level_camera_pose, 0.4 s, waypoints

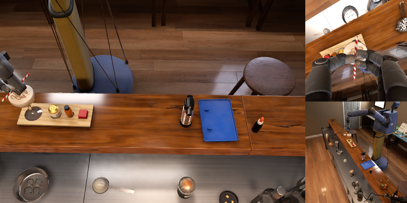R -499 830 590, 0 100 -1, -88 0 48, 0, tips 0 -13 158, 15 8 160, -15 9 160. Base. Camera 1308, 0 84 54, 100 0 0
R375708397500600499412500548000t500500500i500500500m500500500 B500500500

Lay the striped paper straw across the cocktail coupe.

R375715397500600500413500549000t500502499i500497499m500498499
